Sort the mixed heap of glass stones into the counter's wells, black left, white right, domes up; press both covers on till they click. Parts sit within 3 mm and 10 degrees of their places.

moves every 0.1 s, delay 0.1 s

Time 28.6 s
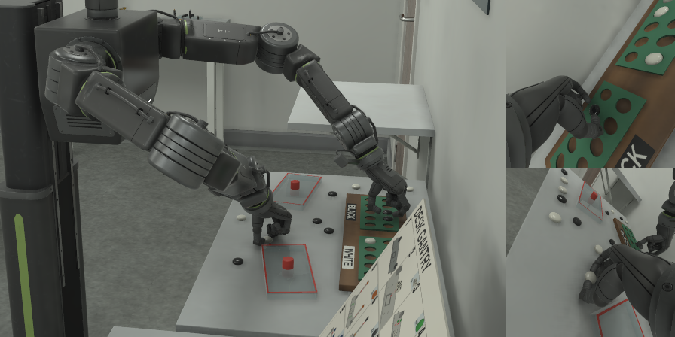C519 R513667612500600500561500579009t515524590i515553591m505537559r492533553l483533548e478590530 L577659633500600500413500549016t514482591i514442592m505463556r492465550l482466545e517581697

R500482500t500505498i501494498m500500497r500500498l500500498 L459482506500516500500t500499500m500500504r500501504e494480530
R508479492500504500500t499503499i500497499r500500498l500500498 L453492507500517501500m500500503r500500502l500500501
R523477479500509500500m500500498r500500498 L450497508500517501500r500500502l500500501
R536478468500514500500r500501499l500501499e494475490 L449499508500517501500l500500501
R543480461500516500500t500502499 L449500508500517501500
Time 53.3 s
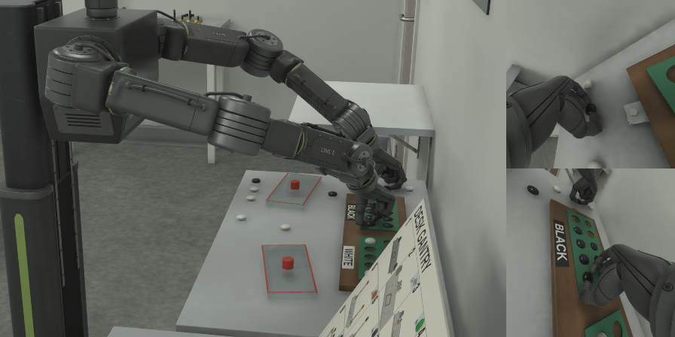C519 R568662626500600500574500567011t515522591i515554592m506538553r492535547l482535542e498590565 L587667689500600500402500479010t514477590i515446590m506463562r492466555l482467550e507589722

R487478500500498500500t499498500m500499506r500499503l500499504 L498497500m500500497
R475472500500497500500m500499506l500499503 L498492499t501496499i501506499m500500497r500500498l500500498
R462477501500496500500m500500505r500499505l501499505 L498488498t500495499i500507499r500500498e502492500
R452486501500495500500m500500504 L498484494500502500500t500496499i501506499m500500497r500500498l500500498
R447494501500495500500 L496479480500509500500t500498499i501504499r500500498l500500498
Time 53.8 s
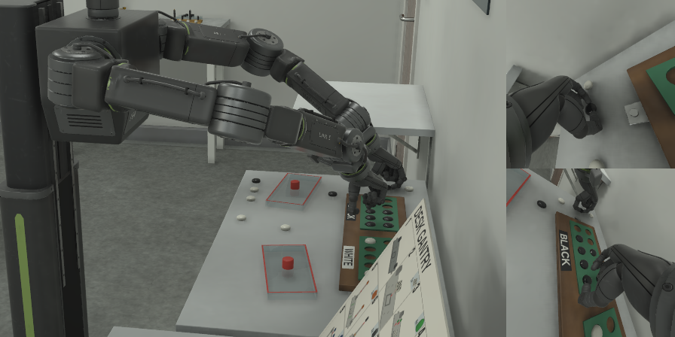C519 R562654626500600500572500569017t514519591i514560592m506536560r492534551l482533546e498582558 L587666689500600500402500479008t515476590i515447591m506463557r492466552l482466547e507588723

R446499501500495501500r500500502e492492478 L493475463500516500500i501503499m500500498
R446501502500495501500l500500501 L492476450500521500500r500499499l500499499
R446502502500494501500 L491480445500522500500m500500501e509490486
R447505502500494500500 L491487445500523500500m500500501e510494482
R449509502501495500500 L491493448500523500500t500499499l500500501e509496481
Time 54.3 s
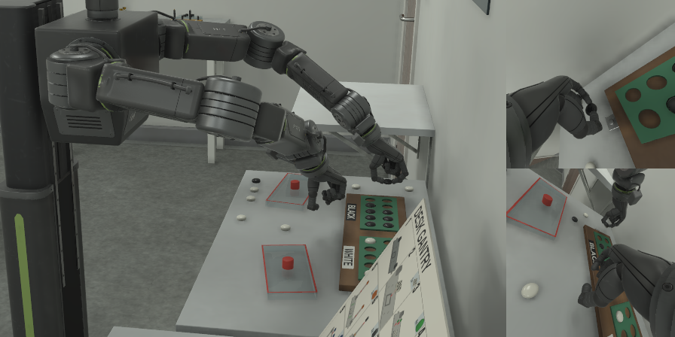C519 R540654627500600500567500574017t514519591i514560592m506536562r492534555l482533550e494579548 L585657674500600500400500501009t515476590i515447592m506463555r492466550l482466545e509584721

R457513501500495501500 L493499462500521500500e507499484
R468513501500496501500 L496502479500518500500
R481512501 L498504493499511500500
R491508501 L499505498
hold
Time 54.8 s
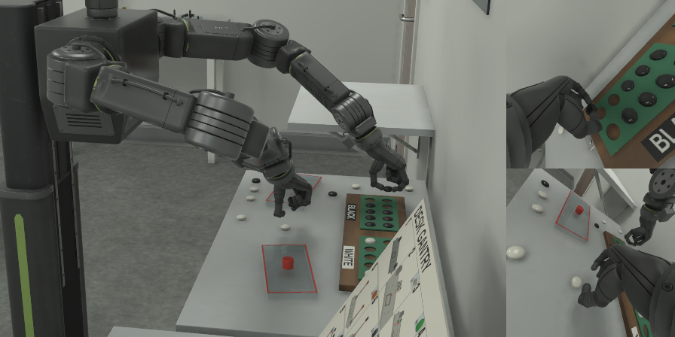C519 R523658628500600500562500579017t514519591i514560592m506537562r492534555l482533550e490584543 L582656660500600500404500529009t515476590i515447592m506463556r492466550l482466545e511582716

R499501500
hold
R499500500 L498499500
hold
hold
R499511500 L499504500
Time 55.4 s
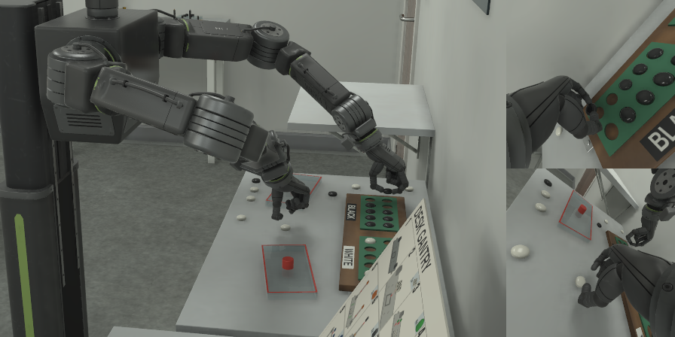C519 R523660628500600500562500579017t514519591i514560592m506537562r492534555l482533550e490585543 L582657660500600500405500530009t515476590i515447592m506463556r492466550l482466545e511583716

R499521499t500503500i500497500 L498508500
R498524499t501505500i501495500 L498510500
R499519500i501495500 L499510500501500500500t500499500
R498511500i501495500 L499508500i500501500
R499505500i500495500 L498506500t500501500i500499500
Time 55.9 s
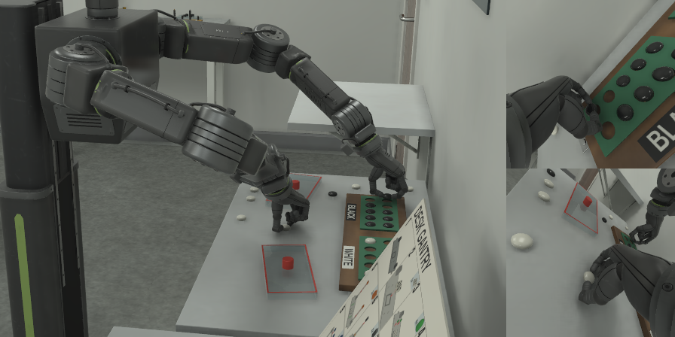C519 R523667628500600500562500579010t514523591i515555592m506537562r492534555l482533550e490590544 L582661660500600500405500530009t515477591i515447592m506463556r492466550l482466545e511585716

Rt500498500i500499500 L499503500i500498500
Rt500501499i500498499m500500499r500500499l500500499 L499500500t500502500i500498500
Rt500504498i500496498m500500497r500500497l500500498 L499494499t500503500i500497500
R499501499t500505498i500495498l501500498 L500487501t499504500i499495500m500500502r500500501l500500501
R499496499t500506499i501494499m500500497l501501498 L505478509500496500500m500500504r500501503
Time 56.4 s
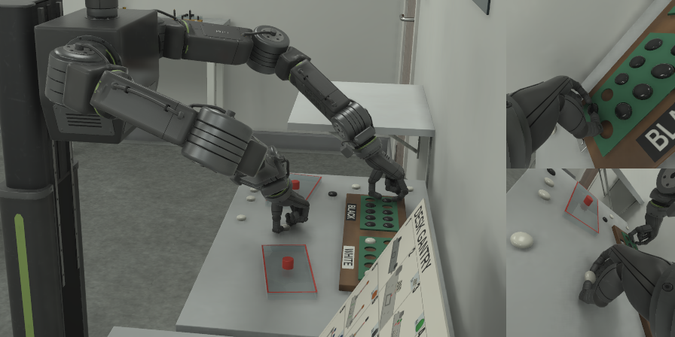C519 R523667628500600500562500579009t514524589i515553590m506537560r492534553l482533549e490591544 L582661660500600500405500530013t515479591i515444592m506463556r492466550l482466545e511586715

R499491499m500500497r500500498l501501498 L511473519500492500500t499501500m500500505r500501504l500500501
R499487499r500500498 L517478529500489500500r500500504l500500501
R502485497500501500500t501505498m500500497r500500498l500500498 L521487535500488500500m500500503l500501503
R513480486500506500500 L523496539500488499500e500500500
R525476473500512500500i501494497m500500497r500500498l500500498 L523501540500488499500r500500501l501501503e501502497
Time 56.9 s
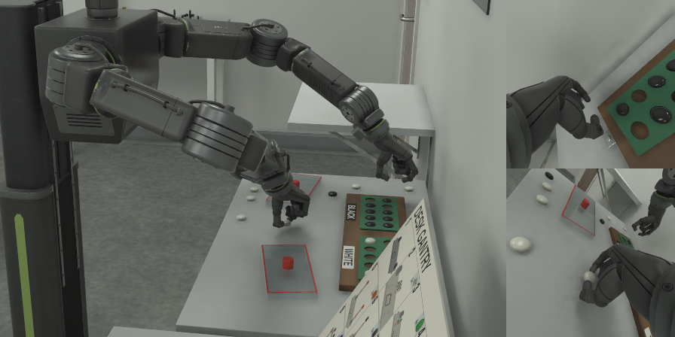C519 R523663627500600500562500578008t515524591i515553592m506537556r492534550l482534546e490589544 L589653670500600500402500518017t514481591i514440592m506463562r492466555l482466548e510582718

R533477464500516500500 L524505540500488499500
R536480461500517500500 L523509539501488500500
R537484461500517500500m500501499r500501499l500501499e493486487 L519511532501489500500
R538487460500517500500e495489491 L513512524500490499500
R538491461500517499500e495492492 L507510513
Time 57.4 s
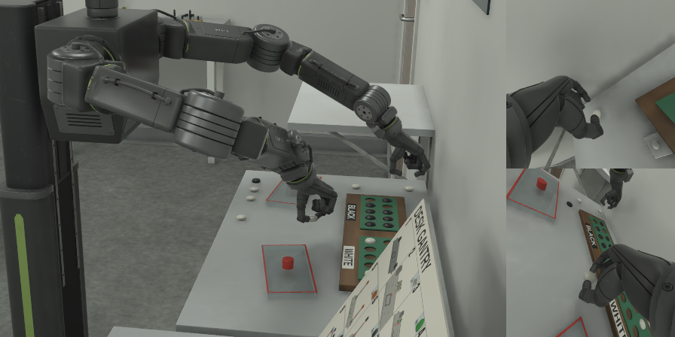C519 R538655612500600500578500562009t515524591i515553591m506537553r492534548l482534544e487582537 L599657686499600500400499501017t514481591i514440592m506463562r492466555l482467550e511585716

R537495461500517499500e497496496 L502507506
R537498461500517499500t500506497r499501499l500501499e499498499 L499504501501499500500
R537500461500517500500
R537504460500517500500
R535507463499517500500
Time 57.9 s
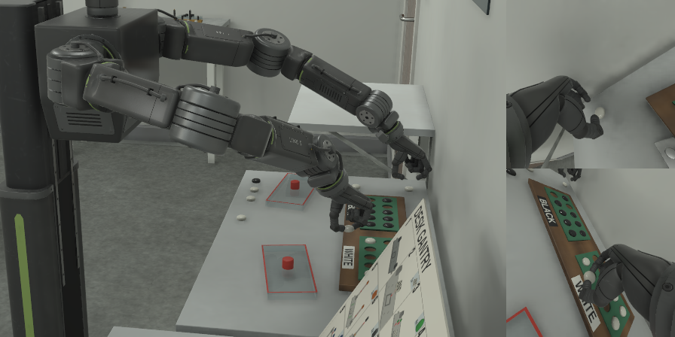C519 R554654595500600501591500540009t515524590i515553591m506538553r491535547l482535543e485579535 L600659688500600500400500496017t514481591i514440592m506463562r492466555l483467550e512587714

R525508473499516499500
R513507485499513499500
R504506495500509499500
R500505499
hold
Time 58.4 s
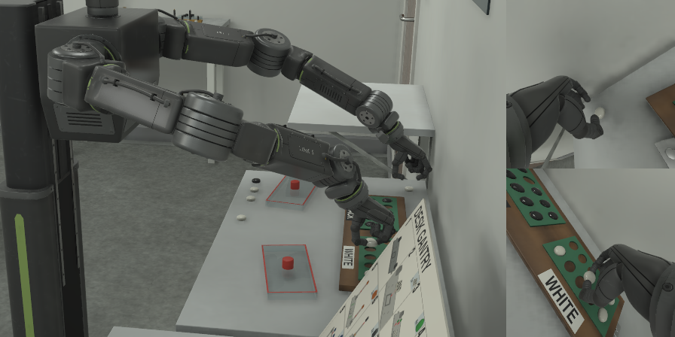C519 R563657586500600501598500522009t515524590i515553591m506538553r491535547l482536543e486582537 L600660688500600500400500496017t514481591i514440592m506463562r492466555l483467550e512587714

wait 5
L498498500
hold
hold
L498499500
hold
hold
R498503500499500500500 L498511500
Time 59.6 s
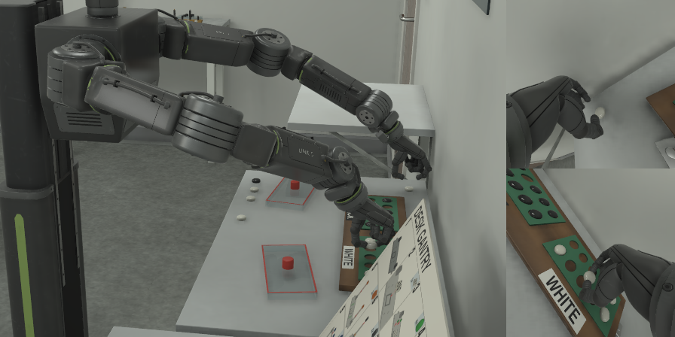C519 R563657586500600501598500521009t515524590i515553591m506538553r491535547l482536543e486583537 L600659689500600500400500496017t514481591i514440592m506463562r492466555l483467550e511587714

R498508500 L499522500t501497500i500503500
R498510500 L499525500t501495500i500506500
R499510500t499504498i501495498r500501500 L499520500
R498508500t500501499i500498499 L498511500t500497500i500506500
R498506500t500499500i500501500r500499500 Lt499500500i500501500
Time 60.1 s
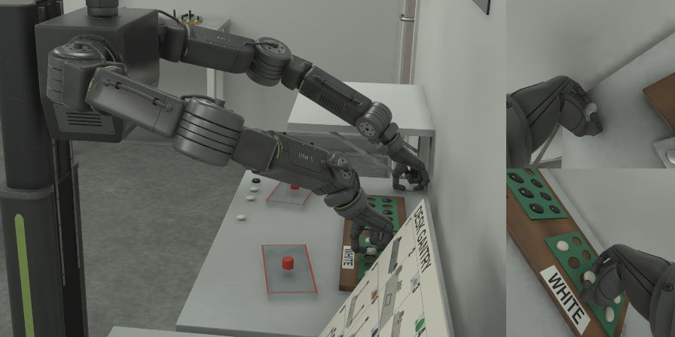C519 R563661586500600500598500521009t515524590i515553591m506538553r491536547l482536543e486585538 L601667689500600500400500496010t515477591i515446591m506463562r492466555l483467550e512592710

R499504500t500498500i500501500r500499500 Lt500500499i501502499m500500499l500500499
R500501501t500498500i500502500 Lt500497498i501505498m500500497r499500498l500500498
R500495501t500497500i500503500 Lt501496498i501506498
R498487503t499497500i499505500m500499504r500499503l500499501 L497502500m500500497r500500497l500500498
R491478513500497500500m500500505l501498504e502486498 L497497500t501495499i501506499m500500497l501500498
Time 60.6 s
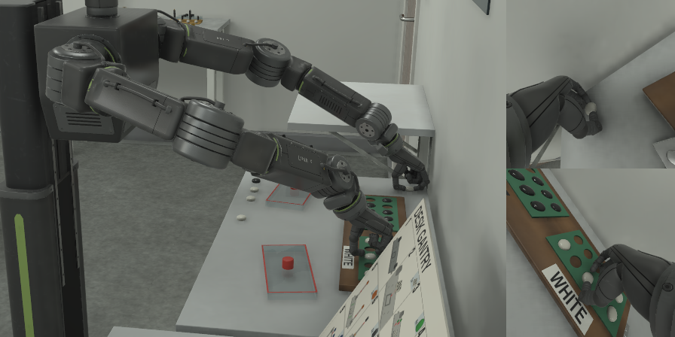C519 R562661586500600500598500521013t515521591i515556591m506538553r491535547l482535543e486586538 L601667689500600500400500496009t515476589i515447590m506463560r491466554l482467548e512593710

R483473526500494500500m500500505r500499506l501497504e502483499 L497492500t500496499r500500498e501495504
R475478540500493500500i500501500m500500505l500499504e504488504 L497488499m500500497r500500498l500500498e502492504
R469487549500492500500m500499504l500500503e506495508 L497483495500501500500r500500498l500500498
R466495554500492500500r500500502e510501515 L491478478499505500500t500499499i500504499m500500498r500500498
R465499556500492501500m500500502 L486473458499509500500m500499498r500499498l500499498
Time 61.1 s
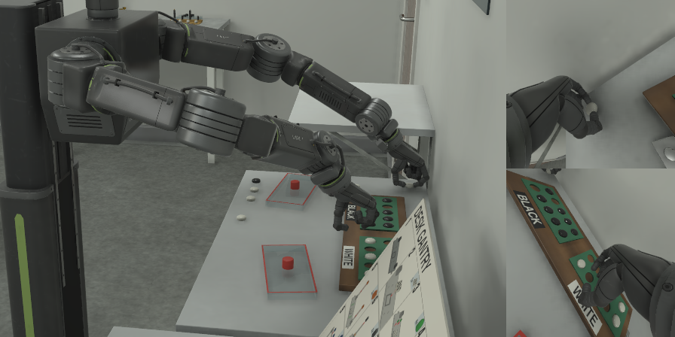C519 R554653600501600500596500530016t514519590i514559591m506536561r491534554l482533548e487581538 L600663688500600500400500497008t515476590i515447591m506463556r492466550l482467546e512590712

R465500556500492501500r500500502l500500501 L482474444500512500500l500499499
R465500556501491500500 L481478439500513500500t500498499
R465499555501491500500 L481484438500513500500t500497499i501505498r500499499l500499499e506489485
R465499555501492500500 L480488438500513500500t500496498i501506497
R465499556500492500500e514506533 L480492438500514500500m500500499
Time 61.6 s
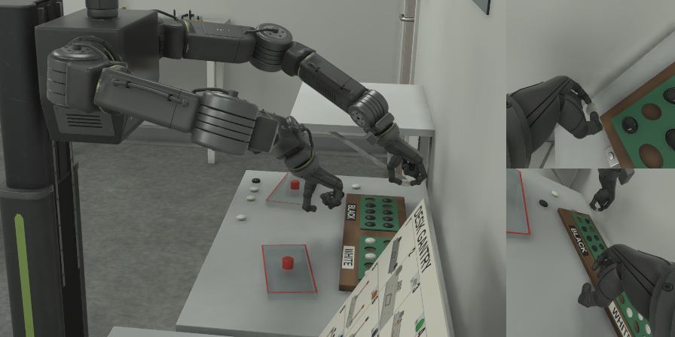C519 R540653625500600500591500541016t514519590i514559591m506537563r491533556l482533549e492584547 L593654664500600500401500514009t515476591i515447592m506462554r492465548l482465544e513584711

R466500556500492500500e514506537 L480496438500514500500t500495498i501507497r499499499
R466500555500491500500e513505540 L481498438500514500500
R466500555500492500500 L481499438500513500500l500500499
R465499555500492500500 L481499438499513500500
R465499555501492500500 L480499439499513500500
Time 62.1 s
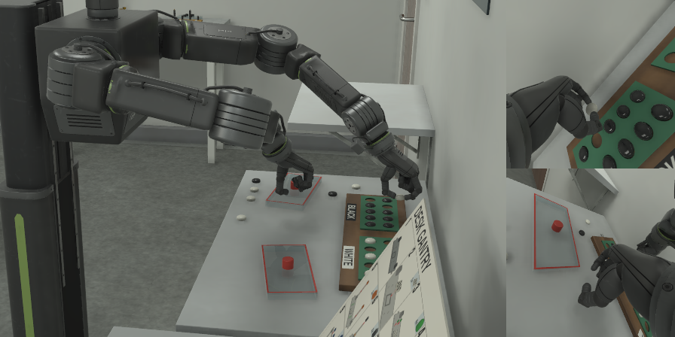C519 R526653649500600499586500552016t514519590i514559591m506537563r491533556l482533550e498587563 L585653638500600501406500534009t515476591i515447592m506462553r491464547l482465543e516582700

R465499555501492500500e504508546 L480499439500513500500e504504461
R465500555501492500500e500515546 L480500438500513500500t500493496i501507497e502504458
R465504556500491500500e494530545 L481503438500513500500e498507455
R467509553500491500500e486544542 L482506441500513500500e496512456
R472513544500492500500e483545534 L486507458499512500500e496512467
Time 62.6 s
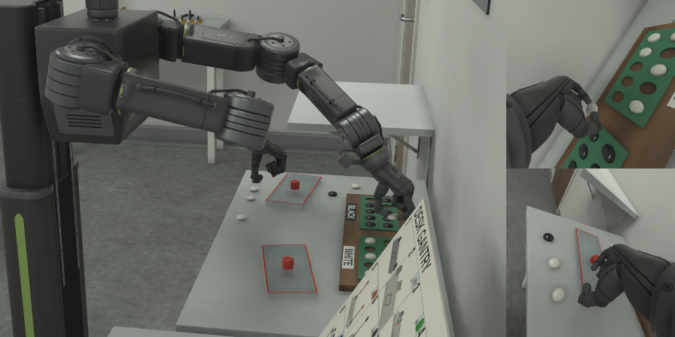C519 R512654673500600499579500562016t514519590i514559591m506537563r491533556l482533550e500593583 L577654611500600500414500552009t515476591i515448591m506462553r491464547l482465543e517584684

R480514532501494500500e483538524 L492507477499510500500
R488512518e486528512 L496506492499507500500
R494509508e490520504 L498505498
hold
R499502499
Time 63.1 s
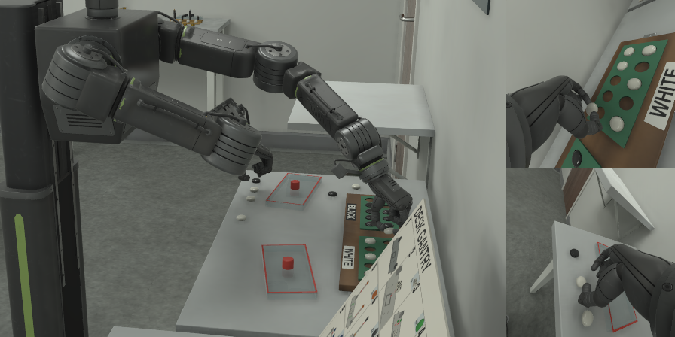C519 R505659684500600500574500567016t514519590i514559591m506537563r491533556l482533550e494608593 L574657603500600500421500561009t515476591i515448591m506462553r491464547l482465543e516588676

L499500500
hold
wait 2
R500510499e494511499 L499503500501500499500
R502520499t500503500i500497500e488521498 L500508500
R501524499t501505500i501495500e486524499 L500511500
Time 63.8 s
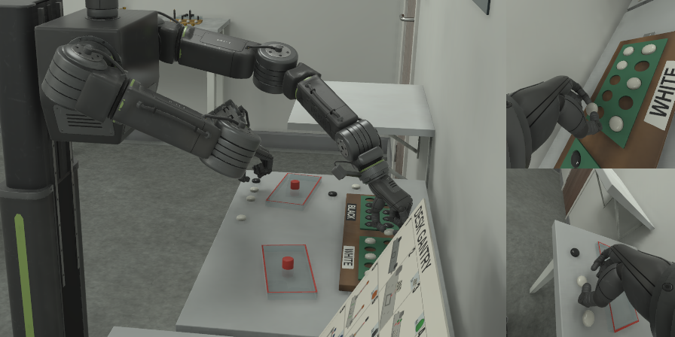C519 R505660684500600500574500567016t514519590i514559591m506537563r491533556l482533550e493610593 L574657603500600500421500561009t515476591i515448591m506462553r491464547l482465543e515588676

R500520499e488520499 L499510500t500495497i501506498
R499511499i501495500e493512499 L499508500t500498499i500502499
Rt500502500i500495500 L498506500t500501500i500499500
Rt500499500i500499500 Lt500502500i500499500
Rt500502499i500497499m500500498r500500498l501500499 L499500500t500502500i500498500
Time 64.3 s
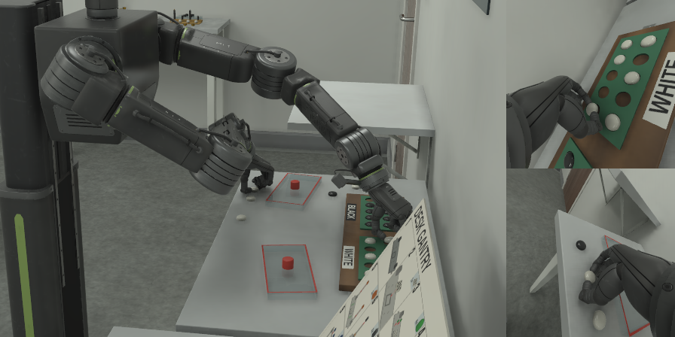C519 R506667684500600500574500567009t514524590i515554591m506537563r491533556l482533550e488617592 L575662603501600500421500561009t515477591i515447592m506462553r491464547l482465543e515591674

Rt500505498i501495498m500500497l501500498 L499494500t500503500i500497500
Rr500500497 L499487502t499504500i499494500m500501503r500501502l500500501
R499496500t501506498i501494498m500500497l501500498e499502500 L497478515t499503500m500501506r500501503l500502504
R499491500m500500497r500500498l500500498e498503499 L496473530t499501500m500502506l500501503
R500485499i501493498r500500498e497504499 L495477546m500500505r500501505l501501505
